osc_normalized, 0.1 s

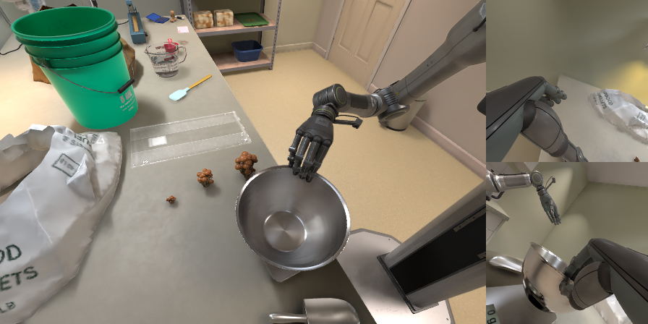R 474 -217 181, 43 48 -76, 48 59 65, 0, tips 19 49 144, 23 64 149, 5 63 148, -14 71 144, -31 70 130. L 653 216 343, 37 -74 -56, -90 -43 -3, 114, tips 18 13 147, 25 -124 148, 5 -124 149, -15 -125 145, -33 -123 122. Camera 756 107 652, -20 -64 -74, -96 26 4

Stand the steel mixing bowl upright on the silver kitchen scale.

[-0.012, -0.004, 0.001, 0.000, 0.000, 0.000, 1.00, 0.000, 0.000, 0.000, 0.000, 0.000, 0.000, 0.000, 0.000, 0.000, 0.000, 0.000, 0.000, 0.000, 0.000, 0.000, 0.000, 0.000, 0.000, 0.000, 0.000, 0.000, -1.00, 0.000, 0.000, 0.000, 0.000, 0.000, 0.000, 0.000, 0.000, 0.000, 0.000, 0.000, 0.000, 0.000, 0.000, 0.000]
